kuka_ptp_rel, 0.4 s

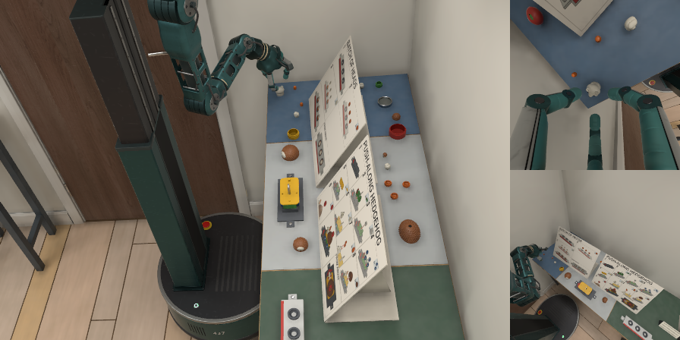R joints -66 -3 102 -34 -59 -125, 286 331 87, 13 21 -97, -91 -36 -20, 48, tips 0 -33 153, 27 16 152, -28 16 152. Torso joints 818. Base. Camera 450 -1311 1417, -12 67 -73, 99 5 -12

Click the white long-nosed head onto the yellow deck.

PTP_REL {A1 2.24, A2 9.75, A3 -12.11, A4 12.28, A5 -2.50, A6 -20.45}
GRIP(48.0)
